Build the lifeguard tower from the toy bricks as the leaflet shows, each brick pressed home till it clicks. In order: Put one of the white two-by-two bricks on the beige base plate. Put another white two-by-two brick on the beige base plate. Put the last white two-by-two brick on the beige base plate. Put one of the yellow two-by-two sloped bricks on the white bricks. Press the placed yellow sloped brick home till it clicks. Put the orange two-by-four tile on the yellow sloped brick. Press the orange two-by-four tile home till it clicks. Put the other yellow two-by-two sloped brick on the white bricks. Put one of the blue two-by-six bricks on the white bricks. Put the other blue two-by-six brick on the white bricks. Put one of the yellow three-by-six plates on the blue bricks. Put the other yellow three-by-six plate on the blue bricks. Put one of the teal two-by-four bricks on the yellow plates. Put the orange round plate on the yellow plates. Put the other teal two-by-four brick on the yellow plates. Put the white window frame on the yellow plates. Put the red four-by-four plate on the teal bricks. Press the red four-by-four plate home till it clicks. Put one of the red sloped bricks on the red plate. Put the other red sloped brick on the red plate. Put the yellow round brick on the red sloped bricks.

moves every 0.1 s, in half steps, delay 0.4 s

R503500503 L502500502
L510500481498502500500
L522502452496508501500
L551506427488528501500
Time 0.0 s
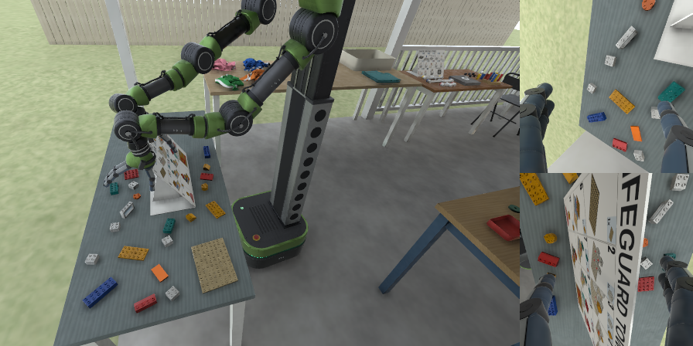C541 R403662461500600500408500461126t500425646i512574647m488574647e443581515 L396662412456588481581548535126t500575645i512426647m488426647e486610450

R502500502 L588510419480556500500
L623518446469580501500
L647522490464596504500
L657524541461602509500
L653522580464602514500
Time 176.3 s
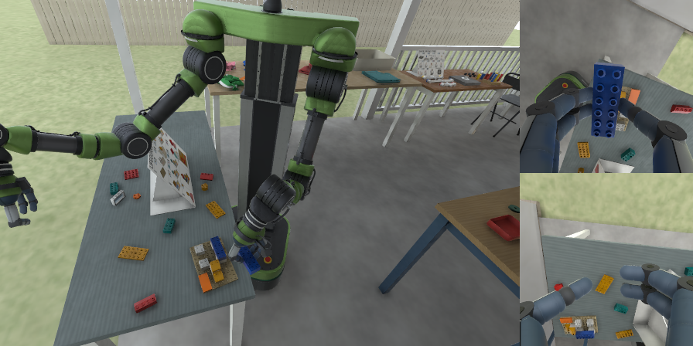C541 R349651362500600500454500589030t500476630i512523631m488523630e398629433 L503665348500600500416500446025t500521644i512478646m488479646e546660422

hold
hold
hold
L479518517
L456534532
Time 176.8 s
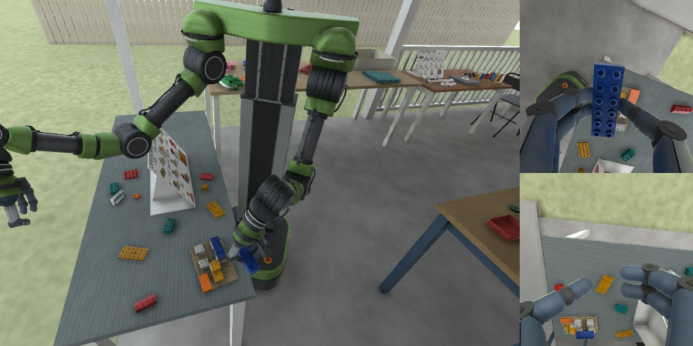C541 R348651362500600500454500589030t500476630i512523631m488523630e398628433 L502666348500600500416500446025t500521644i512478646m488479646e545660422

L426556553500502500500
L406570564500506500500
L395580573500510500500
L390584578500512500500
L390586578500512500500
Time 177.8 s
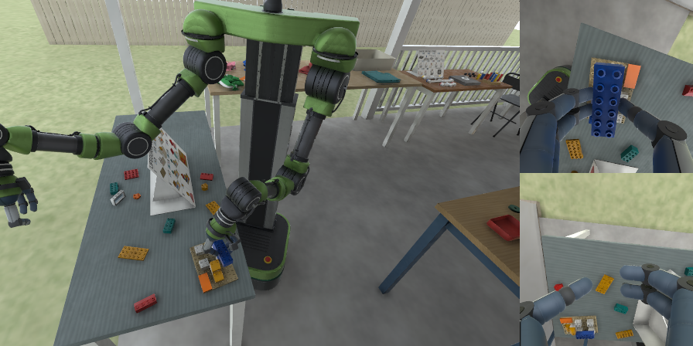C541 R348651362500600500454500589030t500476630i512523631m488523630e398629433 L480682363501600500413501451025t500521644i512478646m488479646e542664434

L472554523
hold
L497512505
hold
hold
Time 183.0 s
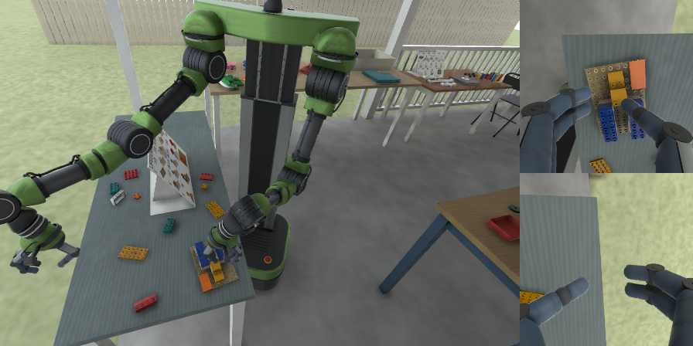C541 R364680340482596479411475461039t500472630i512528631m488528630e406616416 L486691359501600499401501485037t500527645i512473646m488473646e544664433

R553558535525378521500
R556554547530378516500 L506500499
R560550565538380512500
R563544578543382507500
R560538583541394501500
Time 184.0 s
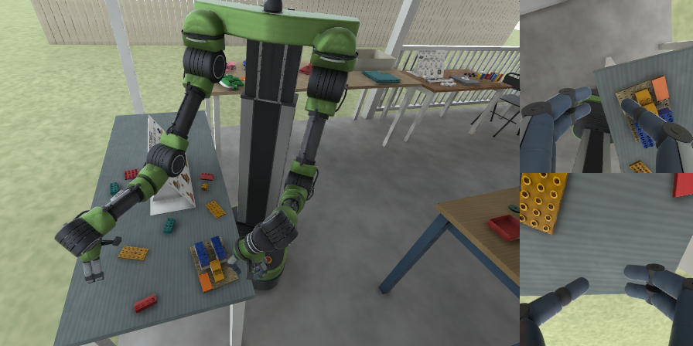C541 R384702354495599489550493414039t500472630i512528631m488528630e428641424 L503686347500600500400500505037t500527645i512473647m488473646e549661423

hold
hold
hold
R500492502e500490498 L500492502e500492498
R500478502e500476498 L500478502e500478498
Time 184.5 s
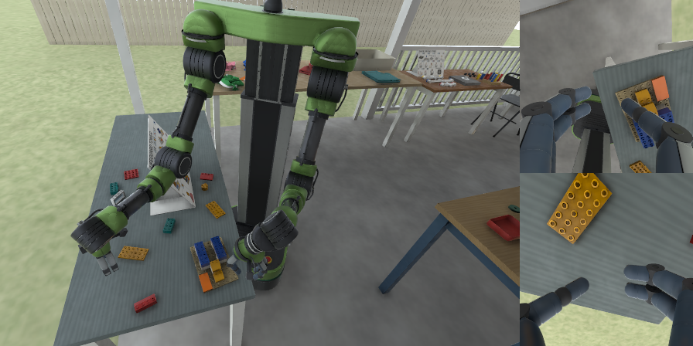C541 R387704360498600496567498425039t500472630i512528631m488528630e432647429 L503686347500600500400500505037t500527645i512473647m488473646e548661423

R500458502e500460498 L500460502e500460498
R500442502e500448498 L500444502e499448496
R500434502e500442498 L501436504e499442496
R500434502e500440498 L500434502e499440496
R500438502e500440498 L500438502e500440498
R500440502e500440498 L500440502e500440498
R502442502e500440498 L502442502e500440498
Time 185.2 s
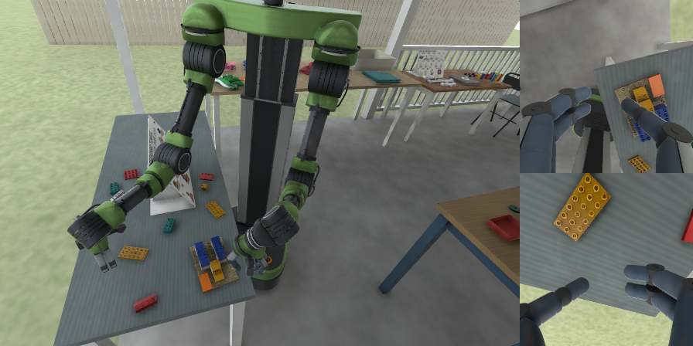C541 R387698360498600496566498425039t500472630i512528631m488528630e432643429 L503679347500600500400500505037t500527645i512473647m488473646e548656422

R502442502e500440498 L502442502e500440498
R502444502e500440498 L502444502e500440498
R500448502e500440498 L500448502e500442500
R500460502e500444498 L500460502e500446502
hold
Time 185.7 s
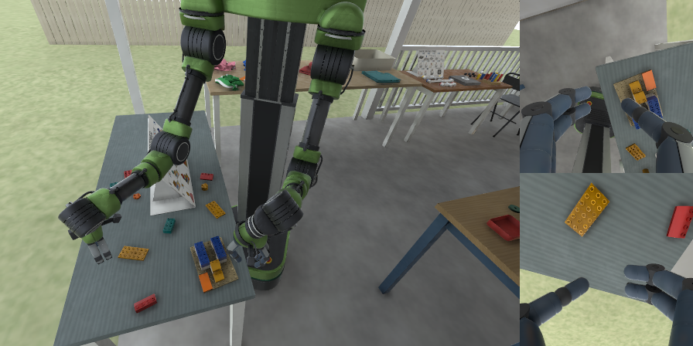C541 R387686360498600496566498425039t500472630i512528631m488528630e432631429 L503667347500600500400500505037t500527645i512473647m488473646e548645422

hold
hold
hold
R503504503
R511528520
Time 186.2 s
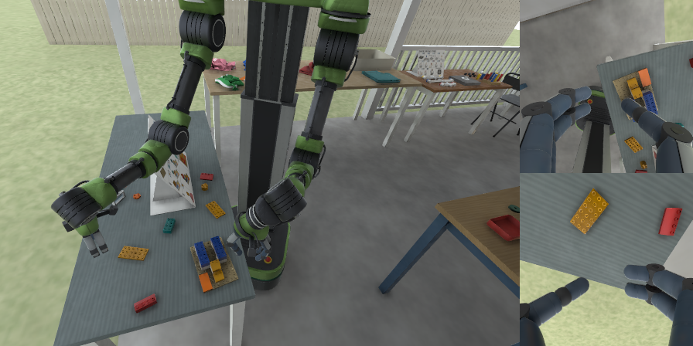C541 R387677360498600496566498425039t500472630i512528631m488528630e432620429 L503659347500600500400500505037t500527645i512473647m488473646e548634422

R521558540
R532594562502502500500
R542620577504504499500
R545636584505504497500
R545640584505506497500
R536628568
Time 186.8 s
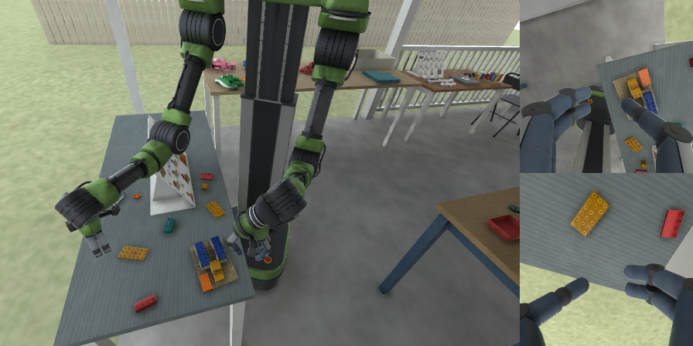C541 R388680362498600496566498425039t500472630i512528631m488528630e433622431 L503659347500600500400500505037t500527645i512473647m488473646e549633423

R525608550
R514572528
hold
R503514505500500500500
hold
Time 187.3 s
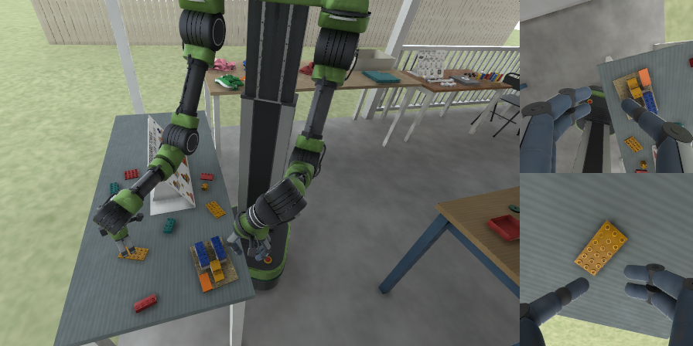C541 R396705376500600499564500423039t500472630i512528631m488528630e438630442 L503658347500600500400500505037t500527645i512473647m488473646e549633423

hold
hold
R500514502
R503526503
R503532503
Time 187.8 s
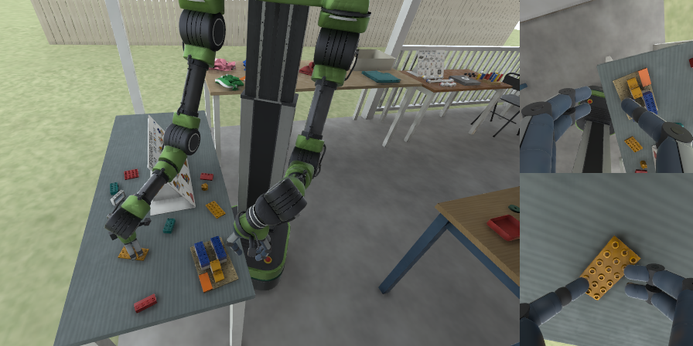C541 R398714380500600500564500423039t500472630i512528631m488528630e438631443 L503658347500600500400500505037t500527645i512473647m488473646e549633423

R502528502
R500520502
R500516502
hold
hold
hold
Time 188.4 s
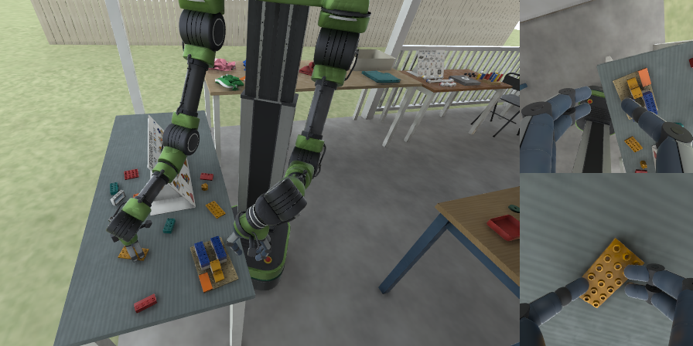C541 R398718380500600500564500423039t500472630i512528631m488528630e438630441 L503658347500600500400500505037t500527645i512473647m488473646e549633423

hold
Ri500495500m500495500
hold
Ri500495500m500495500
Ri500499500m500495500
Rt500503498i500498499m500499499
Rt500505498i500498499m500498499
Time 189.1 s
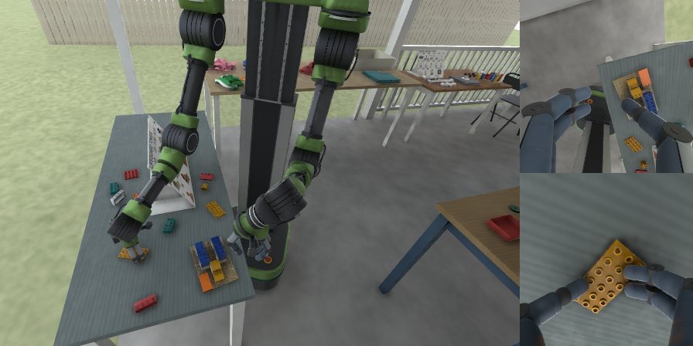C541 R398720380500600500564500423038t500472630i512526631m488527630e438629440 L503658347500600500400500505037t500527645i512473647m488473646e549633423

R500500502i500497499
R500498502t500504499m500497499
R500494502t500504499i500496499
R500488502t500505498m500496498
R509474502t500506498i500495498
R521456501m500495498
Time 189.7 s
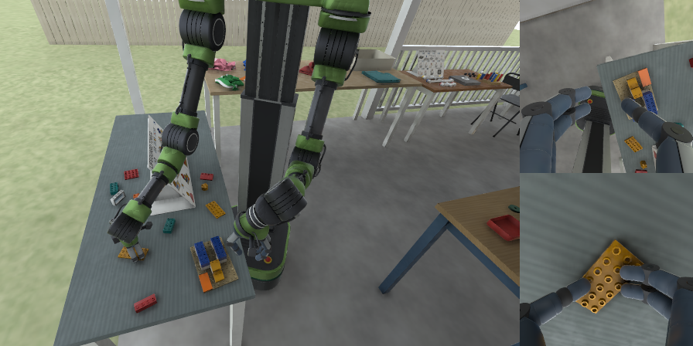C541 R398719380500600500564500423032t500474628i512523631m488523631e438629440 L503658347500600500400500505037t500527645i512473647m488473646e549633423

R547446491496518501500t500507497
R581446476490548500500t500508497i500494498m500494498
R601462455482578500500
R600478435470598496500
R592490426466610493500t500509496i500492497m500493497
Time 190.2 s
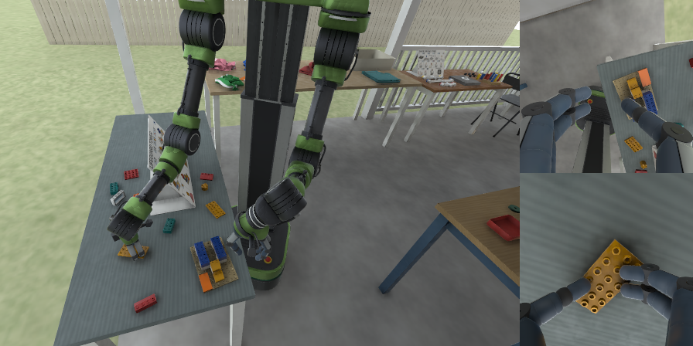C541 R400715380500600500564500423032t500474629i512523631m488523630e439631443 L503658347500600500400500505037t500527645i512473647m488473646e549633423

R586494434465616489500
R581494451472620484500t500511495m500492497
R582490471483622479500
R587486495494622475500t500512495i500491496m500491497
R592484516506622472500
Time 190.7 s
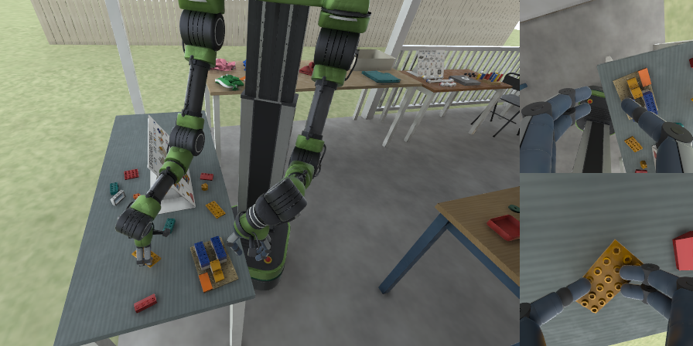C541 R417709369496599484515485402032t500474629i512523631m488523630e443631442 L503658347500600500400500505037t500527645i512473647m488473646e549633423

R599480539518620471500t500513494i500490496m500490496
R606474562529614473500
R611474565531612475500t500514493i500489495m500489495
R610476553524614480500
R611482530513618487500
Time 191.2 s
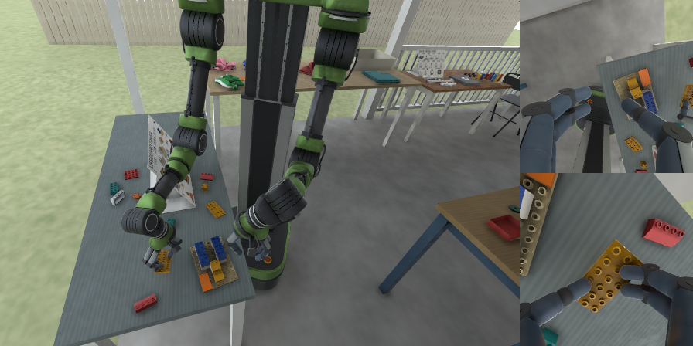C541 R433706365493598481438480424032t500474629i512523631m488523631e445633444 L503658347500600500400500505037t500527645i512473647m488473646e549633423

R616486513506622492500t500515492i500487494m500488495
R613498501503606495500
R602514498499580496500
R575522496497550497500
R545522498
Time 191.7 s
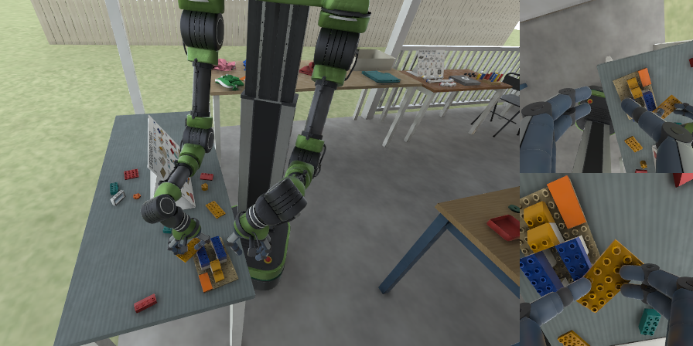C541 R454702374498600499401498488032t500474629i512523631m488523631e450638456 L503658347500600500400500505037t500527645i512473647m488473646e549633423

hold
hold
hold
hold
R498506502500500498500
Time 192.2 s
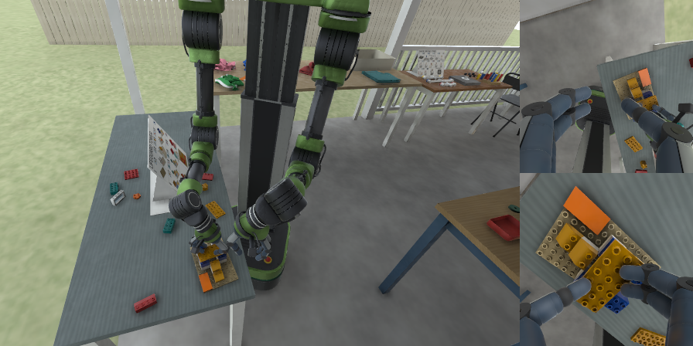C541 R470704374500600500405499532032t500474629i512523631m488523631e455641465 L503658347500600500400500505037t500527645i512473647m488473646e549633423

R498512502
R498516502
R498516502500500498500
R498512502
R498510502
R500508502
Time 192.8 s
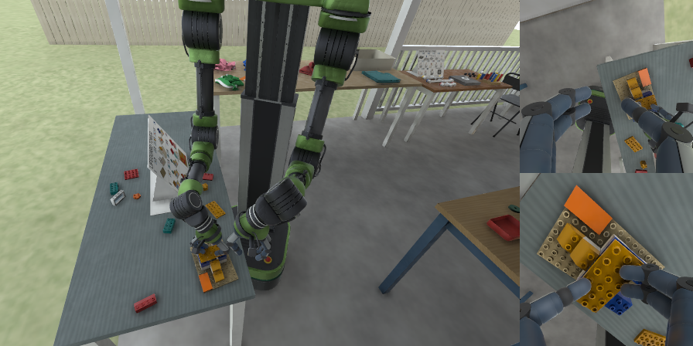C541 R470705374500600500406501533032t500474629i512523631m488523631e455641466 L503658347500600500400500505037t500527645i512473647m488473646e548633423

R500508502
R500510502
R500514502
R500524502
R500536502
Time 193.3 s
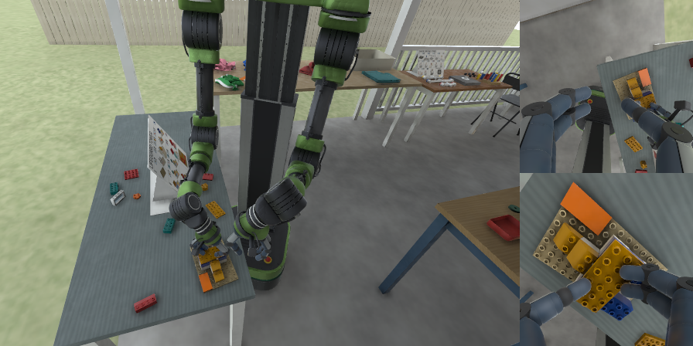C541 R470707374501600500406501533032t500474629i512523631m488523631e455641466 L503658347500600500400500505037t500527645i512473647m488473646e549633423

R500542502
R500544502
hold
hold
R498528502
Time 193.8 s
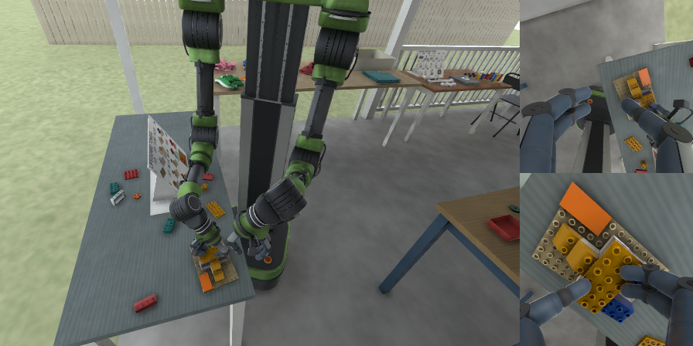C541 R470708374501600499406502533032t500474628i512523630m488523630e455641465 L503658348500600499400500505037t500527645i512473647m488473646e548633423

R498516502
R498508502
R498502502
R500500502
hold
